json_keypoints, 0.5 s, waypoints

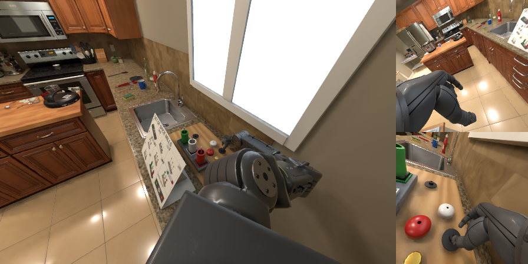R 182 -671 982, 24 10 -96, 42 -91 1, 11, tips 13 22 104, 13 55 105, 5 37 62, -8 34 55, -18 33 50. L 425 346 1253, -9 -24 -97, -94 34 0, 37, tips 12 -5 104, 13 -73 106, 5 -37 62, -9 -34 55, -18 -33 50. Base. Head -65 42. Camera 86 -76 1619, 32 -68 -66, -91 -42 0
{"right": {"points": [153.0, -683.3, 1097.6, 175.5, -656.9, 981.7, 188.3, -684.7, 981.9], "thumb": [12.9, 22.3, 104.3], "index": [13.4, 54.6, 105.2], "middle": [5.5, 36.5, 61.9], "ring": [-8.5, 33.8, 55.0], "little": [-17.7, 32.7, 49.8]}, "left": {"points": [435.9, 375.2, 1369.3, 398.5, 356.0, 1253.4, 451.8, 336.7, 1253.3], "thumb": [12.3, -5.3, 104.5], "index": [12.9, -72.5, 105.6], "middle": [5.5, -36.7, 62.4], "ring": [-8.7, -33.9, 55.5], "little": [-18.2, -33.0, 50.1]}, "base": [0.0, 0.0, 0.000], "head": [-1.134, 0.727]}

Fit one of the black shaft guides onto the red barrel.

{"right": {"points": [154.0, -683.7, 1081.1, 175.7, -656.0, 965.1, 189.6, -686.1, 965.3], "thumb": [12.9, 21.3, 104.6], "index": [13.0, 57.5, 105.8], "middle": [5.9, 36.5, 62.3], "ring": [-8.5, 33.9, 56.0], "little": [-17.9, 32.6, 49.6]}, "left": {"points": [435.9, 375.3, 1369.2, 398.4, 356.1, 1253.3, 451.8, 336.7, 1253.2], "thumb": [12.2, -4.6, 104.5], "index": [12.9, -73.2, 105.6], "middle": [4.7, -36.2, 62.2], "ring": [-8.7, -34.0, 55.6], "little": [-18.0, -33.1, 50.1]}, "base": [0.0, -0.1, 0.001]}
